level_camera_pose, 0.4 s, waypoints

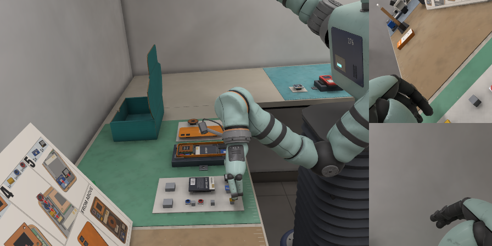R 82 31 891, -43 52 -74, -90 -17 40, 81, tips 13 -10 103, 18 89 104, 3 90 105. L 77 448 556, 0 100 0, 5 0 100, 7, tips 14 -25 90, 15 -54 92, 5 -37 62. Camera 480, -3 42 90, 100 8 0
R521508473457552426410483540081t500500500i500500500m500500500 L519612389500600500505500600007t500500500i500500500m500500500

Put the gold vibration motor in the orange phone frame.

R521508473457552426410482540081 L519617389500600500505500600007t500500499i500500499
